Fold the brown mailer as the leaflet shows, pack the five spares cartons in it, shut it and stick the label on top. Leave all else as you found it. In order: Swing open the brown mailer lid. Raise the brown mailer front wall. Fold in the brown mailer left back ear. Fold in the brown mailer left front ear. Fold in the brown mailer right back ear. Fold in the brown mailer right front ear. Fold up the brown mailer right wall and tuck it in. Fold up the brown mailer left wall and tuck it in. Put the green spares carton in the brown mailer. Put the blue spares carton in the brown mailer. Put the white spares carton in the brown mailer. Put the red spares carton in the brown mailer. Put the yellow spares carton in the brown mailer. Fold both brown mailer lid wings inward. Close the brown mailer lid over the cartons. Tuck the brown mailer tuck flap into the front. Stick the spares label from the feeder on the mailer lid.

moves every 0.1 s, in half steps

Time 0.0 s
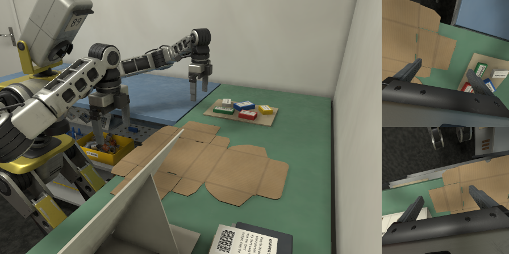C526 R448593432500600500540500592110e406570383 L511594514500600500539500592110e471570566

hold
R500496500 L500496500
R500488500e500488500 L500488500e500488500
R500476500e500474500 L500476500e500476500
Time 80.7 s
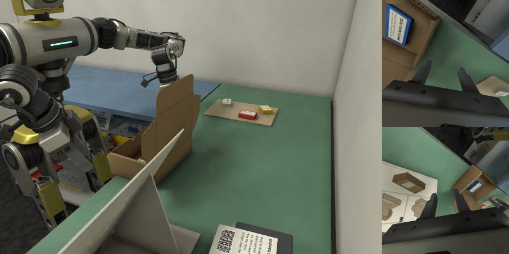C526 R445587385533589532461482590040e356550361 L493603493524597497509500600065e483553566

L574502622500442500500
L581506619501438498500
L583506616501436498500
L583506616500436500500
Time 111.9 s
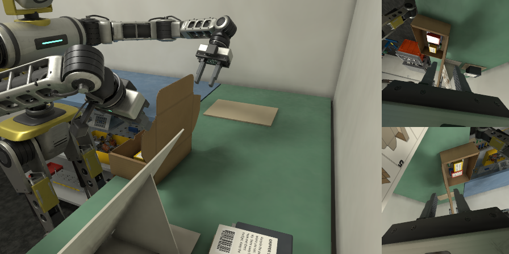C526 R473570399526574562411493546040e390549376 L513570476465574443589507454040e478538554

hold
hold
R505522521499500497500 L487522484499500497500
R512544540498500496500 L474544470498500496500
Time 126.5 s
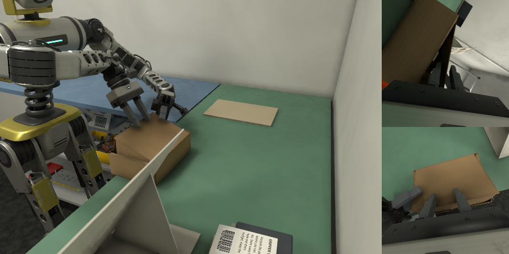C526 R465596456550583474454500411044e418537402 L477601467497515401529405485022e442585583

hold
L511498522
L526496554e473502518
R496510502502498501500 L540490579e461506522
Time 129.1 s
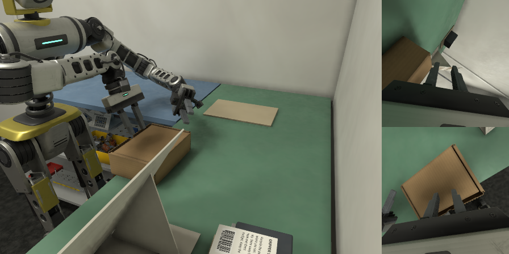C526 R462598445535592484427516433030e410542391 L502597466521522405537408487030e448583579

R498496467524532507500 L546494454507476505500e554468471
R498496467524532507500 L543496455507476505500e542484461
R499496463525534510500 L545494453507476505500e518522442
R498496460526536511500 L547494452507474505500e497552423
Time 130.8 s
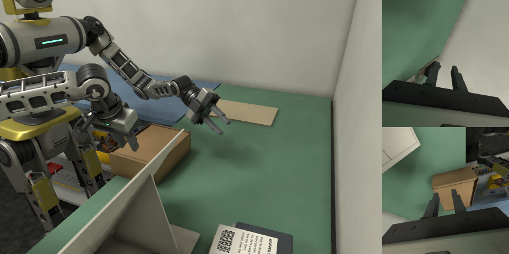C526 R462593412519591538410500544030e383551373 L528593440560537429550413498030e455593536

B508500479
B515499461
R499502497 L501502496 B521499447
R498502496500502500500 L499500494 B525499437
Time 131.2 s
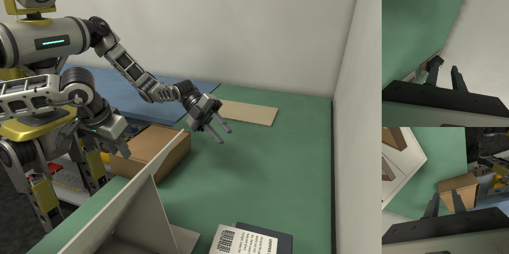C526 R458593400522591536415500553030e375551369 L526593422553537423549413493030e464593525

B526499432
L498500499 B525498433
B523498439
B519499450
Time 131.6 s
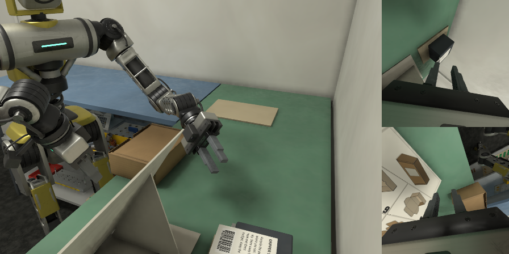C526 R447593379529591530428500569030e359551364 L518593386537537415547413483030e476593499

B513500465
R502498504 L502498504 B506500483
L502498504
R503498502500498500500 L502498504
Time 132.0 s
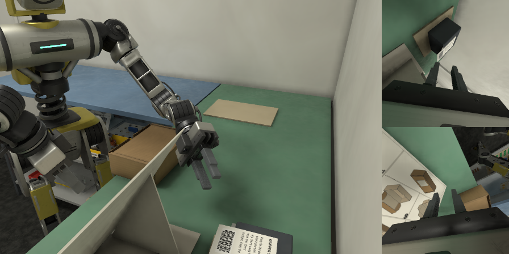C526 R442593372531591529432500574030e354551363 L514593375531537412546413480030e480593490

hold
hold
R498500499
hold
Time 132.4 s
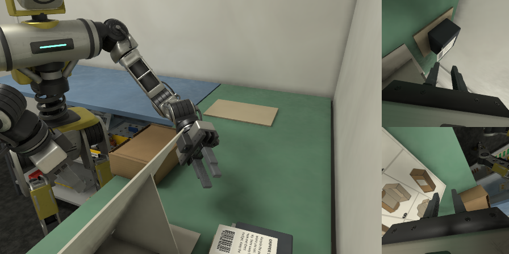C526 R443593372531591529432500573030e354551363 L514593375531537412546413480030e480593491

hold
L498520482496500492500
L499540463491500484500
L497552454488500482500
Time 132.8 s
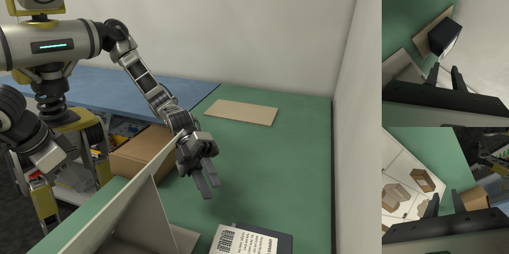C526 R443593372531591529432500573030e354551363 L514598370533531411539410484030e477594489

L499546456488500482500
L502536458492502487500
L506522460
L509510465498500499500
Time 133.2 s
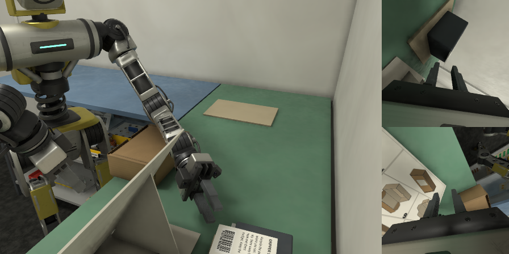C526 R443593372531591529432500573030e354551363 L515605361535524409532406488030e473593481

L510504471
L510502475
L510500475
L508500474
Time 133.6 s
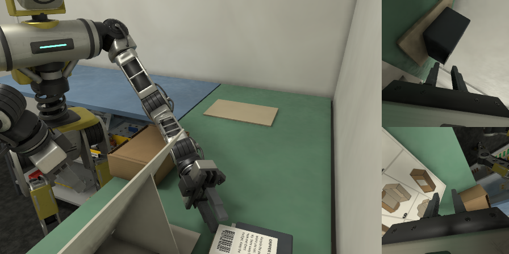C526 R443593372531591529432500573030e354551363 L516606356535523409532406488030e474589474

L509500477
hold
hold
L500500500
hold
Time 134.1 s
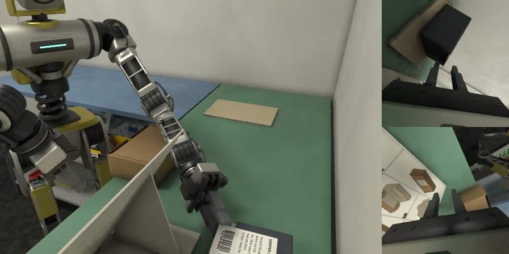C526 R443593372531591529432500573030e354551363 L517605353535523409532406488030e474586471

hold
L500500500500500500470
hold
hold
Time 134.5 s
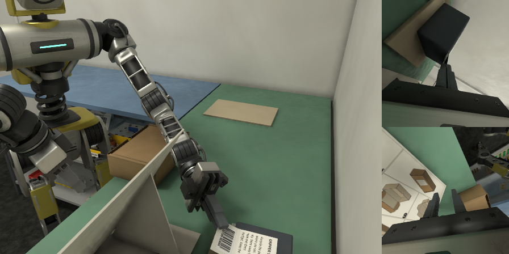C526 R443593372531591529432500573030e354551363 L518605353535523409532406489000e474586471

hold
L499504502
L502486501
L506466499
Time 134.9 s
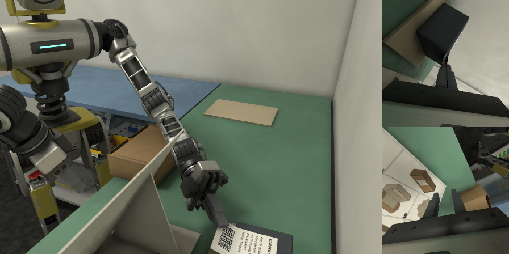C526 R443593372531591529432500573030e354551363 L518603353535523409532406488000e474586471

L512442496
L516434494
L522426493502500501500
L524424497502500504500
